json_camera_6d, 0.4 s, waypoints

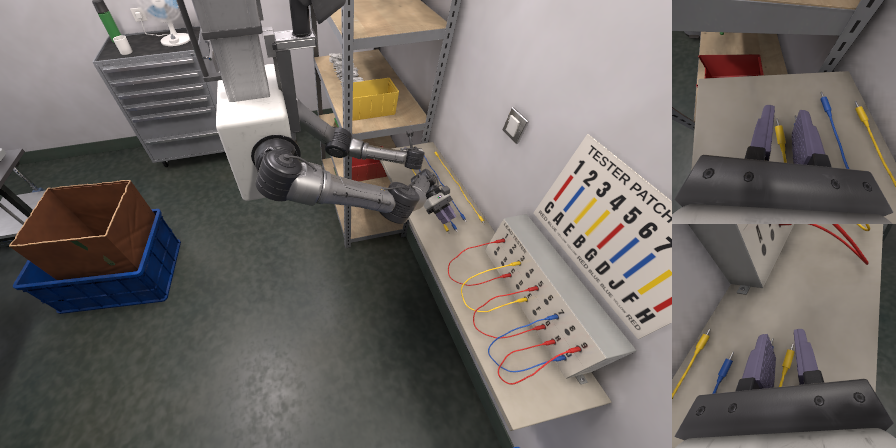R 433 -23 1221, 52 84 -11, -81 46 -35, 25. L 343 -338 1484, 8 -39 92, 100 4 -7, 24. Base. Camera 1004, -3 -64 -77
{"right": {"position": [0.433, -0.023, 1.221], "rotation": [0.248, -0.273, -0.929, -0.815, 0.460, -0.353], "gripper": 0.025}, "left": {"position": [0.343, -0.338, 1.484], "rotation": [0.012, -0.921, -0.390, 0.997, 0.043, -0.071], "gripper": 0.024}, "base": [0.000, 0.000, 0.000]}

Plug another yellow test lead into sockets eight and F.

{"right": {"position": [0.440, 0.003, 1.258], "rotation": [0.238, -0.260, -0.936, -0.827, 0.451, -0.336], "gripper": 0.025}, "left": {"position": [0.350, -0.309, 1.517], "rotation": [0.005, -0.924, -0.382, 0.998, 0.030, -0.059], "gripper": 0.024}, "base": [0.000, 0.000, 0.000]}
